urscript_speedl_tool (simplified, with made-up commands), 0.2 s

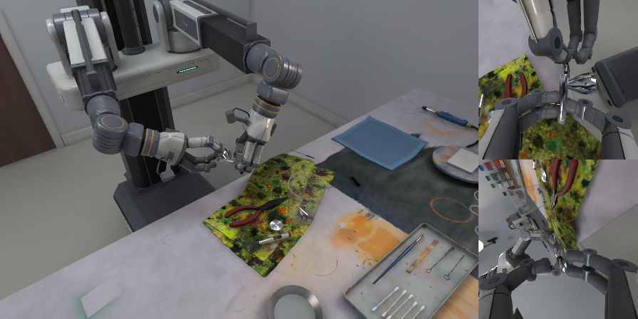R -63 450 576, 90 41 16, -45 84 31, 19, tips 0 -19 129, 12 18 131, -12 17 130. L -16 478 575, -41 89 -22, -23 13 96, 1, tips 0 13 130, 12 -5 130, -12 -5 130. Camera 543, -2 62 78, 100 3 0

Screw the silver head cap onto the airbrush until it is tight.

right: speedl(in_tool([0.015, 0.068, -0.048, 0.27, 0.01, 0.45]), a=5)
right: rq_move(216)
right: set_thumb([0.000, 0.000, 0.000])
right: set_index([0.000, 0.000, 0.000])
right: set_middle([0.000, 0.000, 0.000])
left: speedl(in_tool([0.046, 0.019, 0.058, -0.46, -0.22, 0.14]), a=5)
left: rq_move(255)
left: set_thumb([0.000, 0.000, 0.000])
left: set_index([0.000, 0.000, 0.000])
left: set_middle([0.000, 0.000, 0.000])
